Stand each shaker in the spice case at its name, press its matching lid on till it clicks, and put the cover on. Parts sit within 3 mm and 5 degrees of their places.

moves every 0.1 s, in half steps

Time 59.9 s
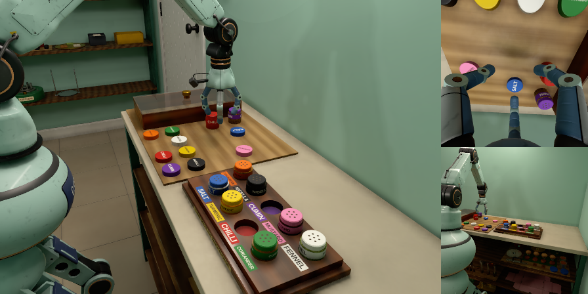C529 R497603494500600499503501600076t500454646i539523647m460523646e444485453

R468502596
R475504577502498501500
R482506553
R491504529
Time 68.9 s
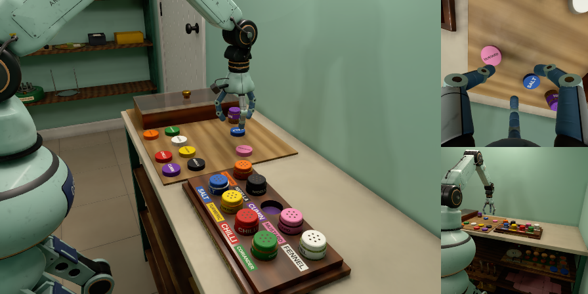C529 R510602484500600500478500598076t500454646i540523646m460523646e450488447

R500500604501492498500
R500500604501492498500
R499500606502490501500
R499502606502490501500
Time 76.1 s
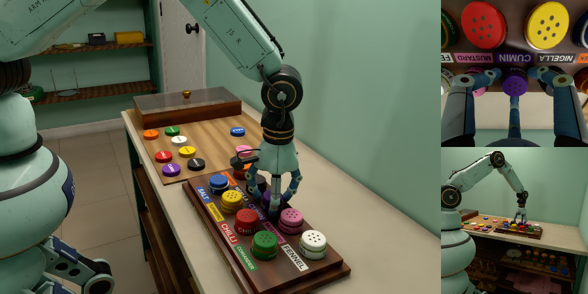C529 R526612395500600500510500599057t500464646i532518646m469518646e462491405

R496462505t500487500i511507500m488507500
R490446513i506504500m493504500
R467458537
R446480563t500499501
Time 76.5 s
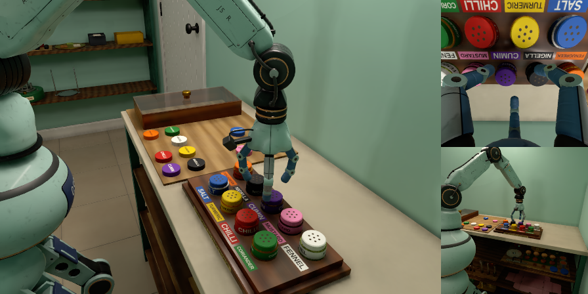C529 R521603400500600500510500599077t500454646i540523646m460523646e457484407

R436494574
R436498574
R434500575
R435500573
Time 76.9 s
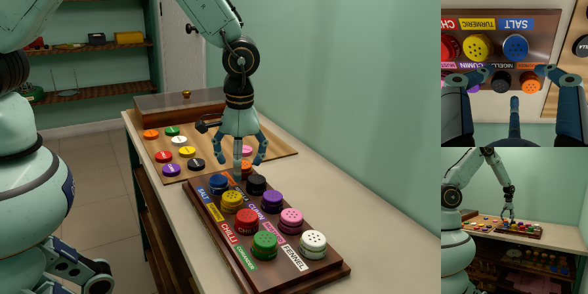C529 R506603417501600500510500599078t500453647i540523646m459523646e449476416

R436500574
R436500576
R436504576
R436508576
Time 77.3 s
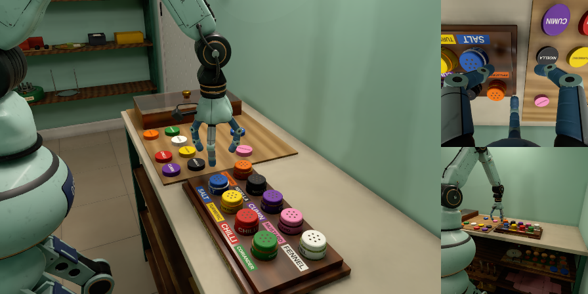C529 R492603433501600499510501599078t500453647i540523646m459523646e442471423

R437518572
R442526568
R458534547
R476536526
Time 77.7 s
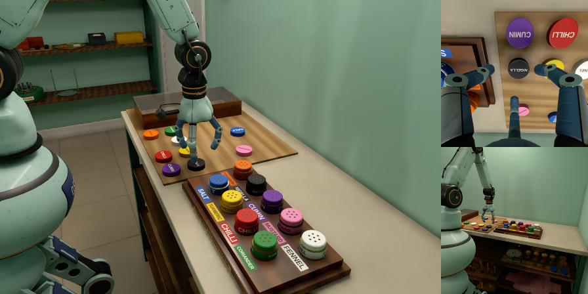C529 R481609445500600499510501599078t500453647i540523646m459524646e439471431

R490522511
hold
R500500500
hold
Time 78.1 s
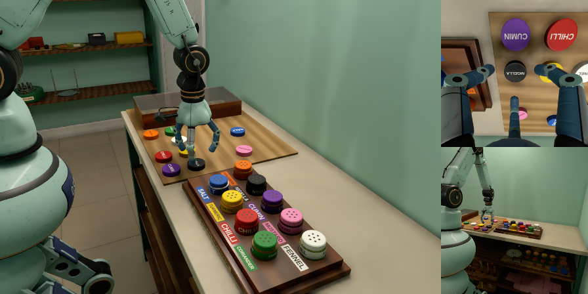C529 R480611446500600500510500599078t500453647i540523646m459524646e441472432

R500504500t500505500i496498501m504497501
R500522500
R502538501t500505500i496498500m504498500
R502540501t500505500i495497500m505498500
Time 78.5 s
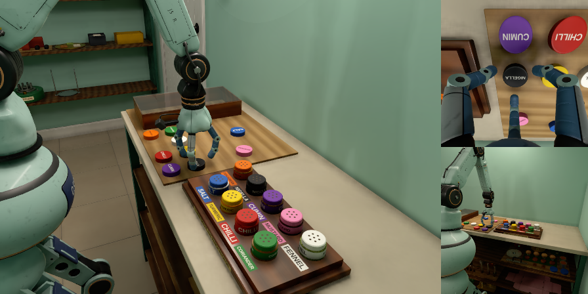C529 R481617446500600500510500599068t500458647i536521647m463521647e444475433

R500532500t500505500i495497500m505498500
R500520500t500503499i497498499m503498499
R500510500t500510498i488493497m512493497
Rt500501500i499499500m501499500
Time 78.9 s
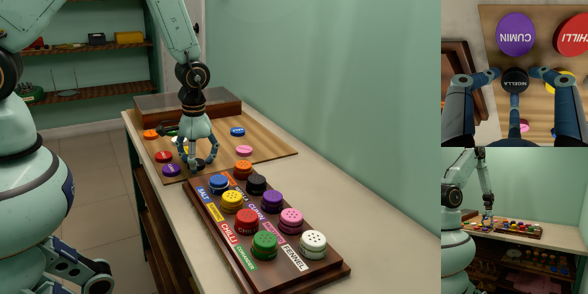C529 R480620446500600500510500599056t500464646i532518646m469518646e447478434

hold
R500502500t500496501i504503502
Rt500496501i504503502
Rt500503500i498499501m503498500
R500502500t500504500i497499501
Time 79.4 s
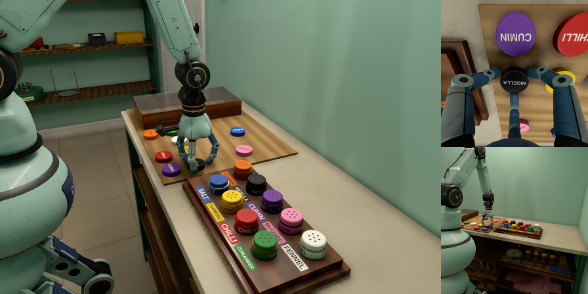C529 R481620446500600500510500599054t500464646i529516646m469518646e447478434

R500500500t500505500m504498500
Rt500505500i496498500m504498500
R501502498500500500500t500505500i495498500
Rt500501500i498499500m501499500
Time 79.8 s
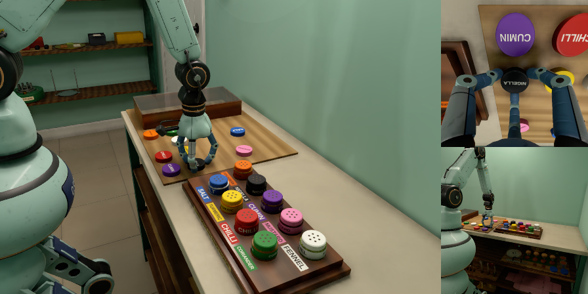C529 R480620447500600500510500599047t500469647i528516647m473516647e447478434

Rt500509496i487492495m512492495
R500500500500500500500t500518492i476485488m524486488
Rt500525489i469482483m530482483
Rm529483484
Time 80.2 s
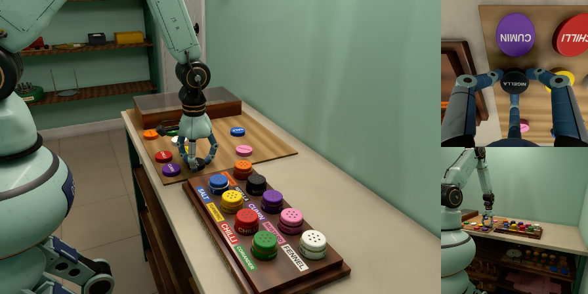C529 R480620446499600500510500599043t500471646i525514646m474515645e447478434

Rt500523490i471484484
Rt500520491i475486487m525485487
Rt500509497i489494496m511494496
Rt500499500i501500500m499500500
Rt500497500i502501500m498501500
Rt500496500i503502500m496502500
R500494500t500486500i513507500m488507500
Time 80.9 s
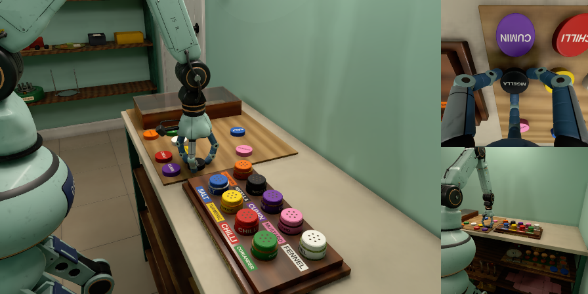C529 R480620446500600500510500599049t500467646i528516646m472516646e447478434

R500486500t500485500i514508500m486508500
R500472500i510506500m490506500
R500458500t500496500
R500464500m499500501
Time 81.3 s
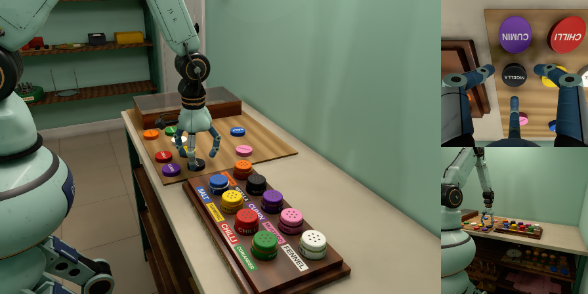C529 R480615446500600500510500599077t500453646i540523646m460523646e443474433

R500478500t500500501
R500490500
hold
hold
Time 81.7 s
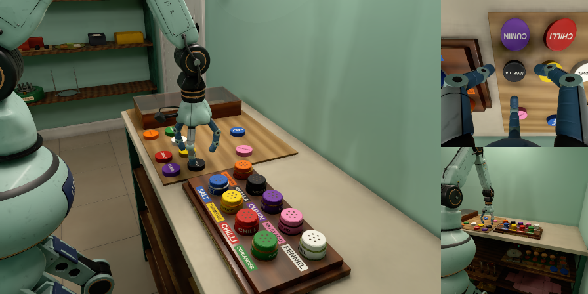C529 R480611446500600500510500599078t500453647i540523646m459523647e441472432

R501522498t500504500i497499501m503498500
R502542496t500512500i490494501m511494500
R503544499t500512500i490494500
R502532501t500513500i489494500m511494500
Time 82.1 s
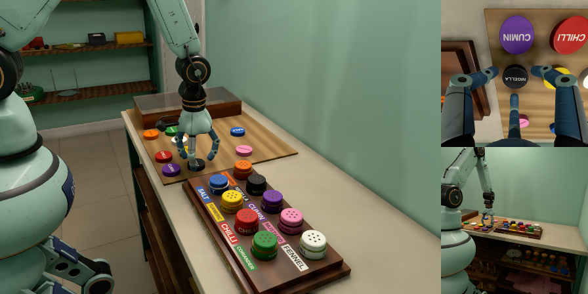C529 R481617446499600500510500599064t500461647i535520647m465520647e445477433

R500518500i492496500m508496500
Rt500507498i491495497m509495497
Rt500515494i480489492m520489492
Rt500524489i471483484m529483484
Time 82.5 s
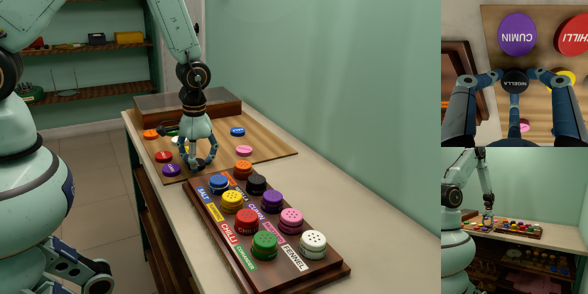C529 R481620446499600500510500599045t500470646i527515646m473515646e447478434

Rt500524489i470483484m530483484
hold
R500498500
R500482500
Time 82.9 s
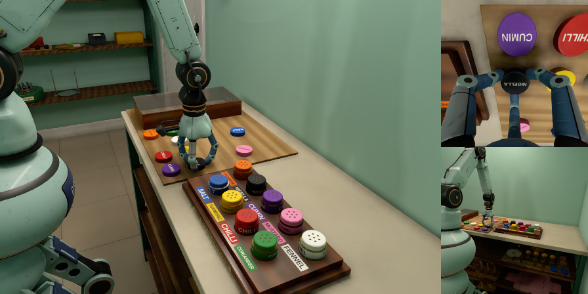C529 R481619446499600500510500599043t500472645i526515646m474515646e447478434

R502462496
R513440486
R528428473
R546434458
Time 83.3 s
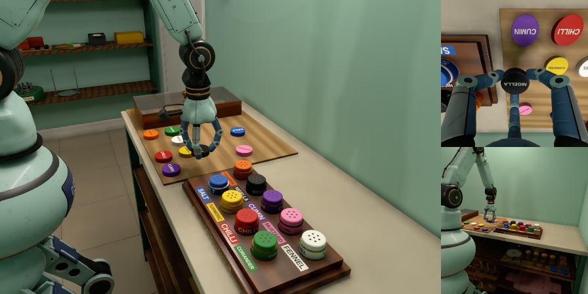C529 R484608443500600500510500599043t500472645i526515646m474515646e440471429

R560454444
R567474437
R572486432
R570494431
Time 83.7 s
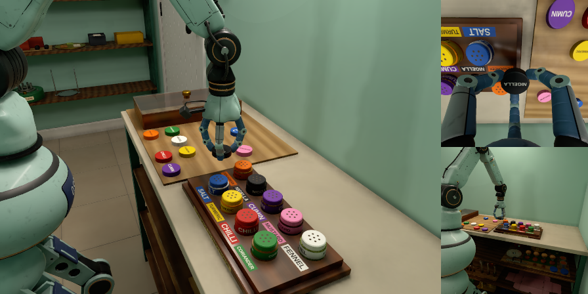C529 R498601430499600501510499599043t500472645i526515646m474515646e443472422

R569498433
R572502432
R569504433
R556504447
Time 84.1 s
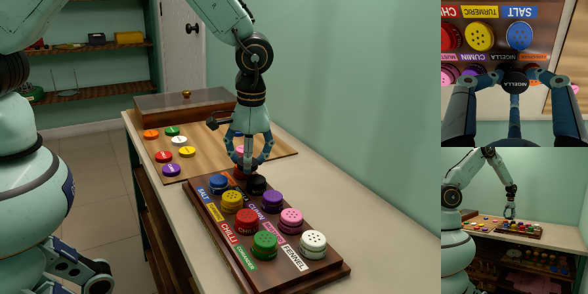C529 R513601415499600501510499599043t500472645i526515646m474515646e451478415

R539504463
R519504483
R504502495t500522490i470484484m529482483
R500500500499500497500
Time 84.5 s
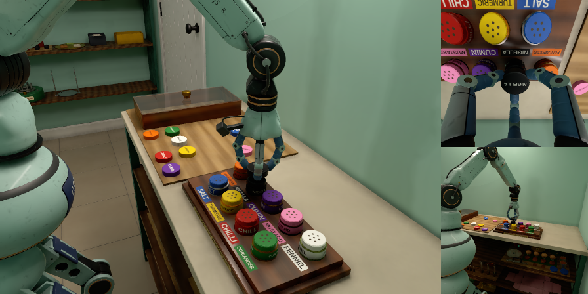C529 R519602410499600500510500599043t500472645i526515646m474515646e454481413

hold
hold
R499514502
R497528501
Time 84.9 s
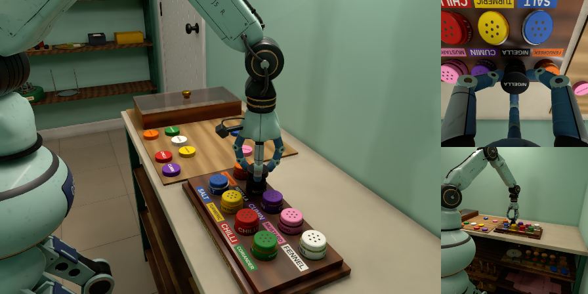C529 R519604410500600500510500599043t500472645i525515646m474514646e454482413

R497528501
R499520502
hold
hold
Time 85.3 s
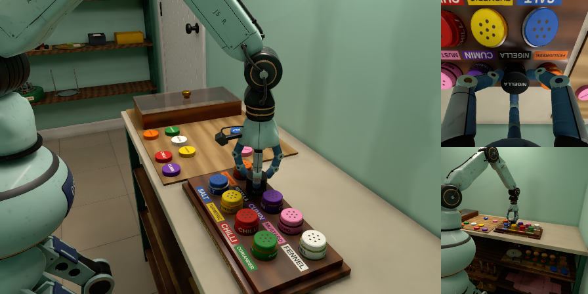C529 R518607410500600500510500599043t500472645i525515646m474514646e456484413

R500500500
hold
R500502500
R500508500
R500516500
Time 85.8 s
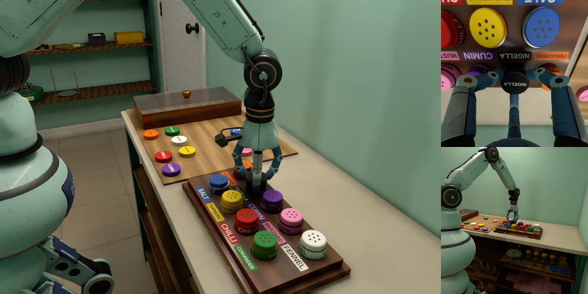C529 R518608410500600500510500599043t500472645i525515646m474514646e457484413

R500524500
R500528500
R500528500
Rt500523490i472484485m529484484
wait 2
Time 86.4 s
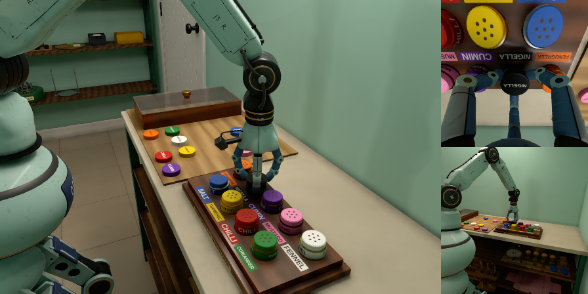C529 R518610410501600500510500599042t500472645i525514645m474515645e457485413

R500508500t500512496i485491494m516491494
R500496500t500499500i499500500m500500501
R502496501499500502500t500498500i501501500m499501500
R500494500t500496500i503502500m497501500
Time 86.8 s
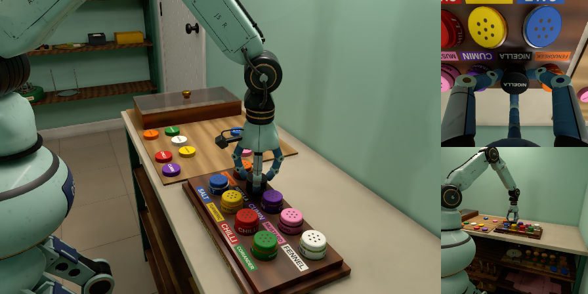C529 R519609410500600500510500599047t500470646i527515646m472516646e457485413

R500490500t500490500i509505500m492505500
R496484503t500484501i515509501m486509501
R481476511t500487501i511507501m489507501
R462470520m494504501
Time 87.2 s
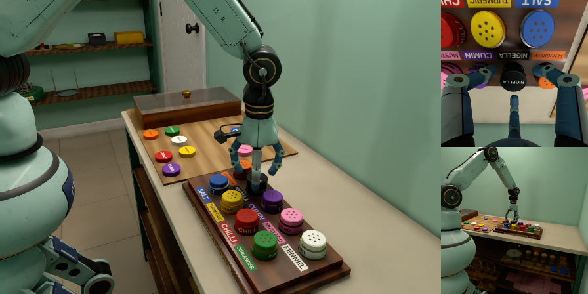C529 R517606411500600500510500599074t500455646i539523646m461523647e455482414

R438478533t500498500m499501500
R420490542
R414498546
R412500545
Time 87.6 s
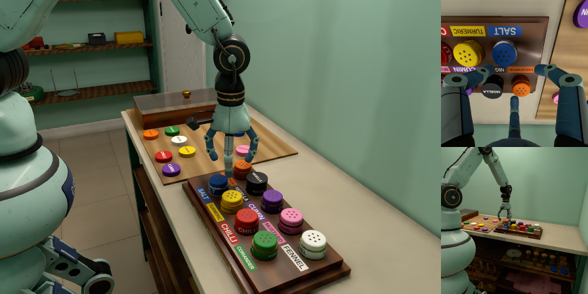C529 R501602420500600500510500599078t500453646i540524646m460523647e445473418

R412500547
R414500546
R414504546
R414508546
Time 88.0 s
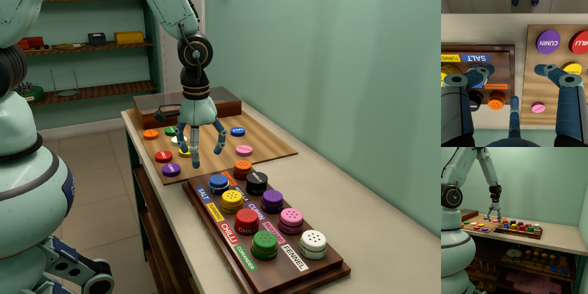C529 R482603430500600499510501599078t500453646i540524647m460523647e436467423

R416518547
R423528541
R444534529502500501500
R470534517
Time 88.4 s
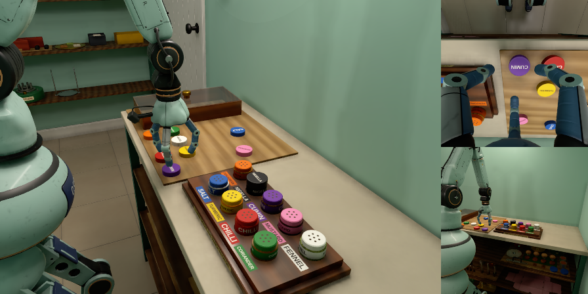C529 R466608438501600499510500599078t500453646i540524646m460524647e433466428

R488522507
hold
R500500500
hold
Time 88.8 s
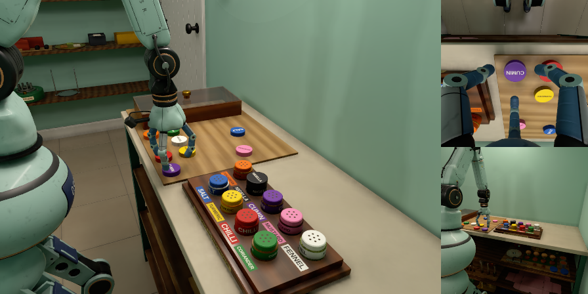C529 R464611439500600500510500599078t500453646i540524646m460524647e435467429

R500504500t500506500i495497500m505497500
R500522500t500512500i490494500m510494500
R500540500t500512500i490494500m510494500
R500542500t500512500i490494500m511494500
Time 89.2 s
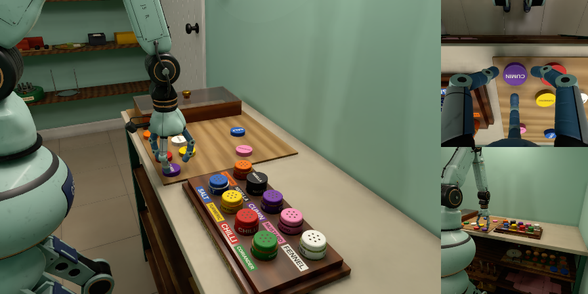C529 R464615439500600500510500599059t500463647i533519647m467519647e438470430

R500532500t500510500i490494500m510494500
R498518499t500506499i492495498m508495498
R500506500t500514495i482489492m518489492
Rt500522490i472484485m528484484
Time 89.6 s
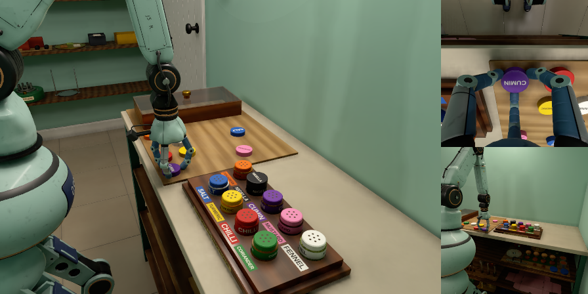C529 R464620439500600500510500599046t500470647i527516647m473515647e442473432

Rt500524489i470483483m530484483
Ri471484484
Rt500522490
R500498500
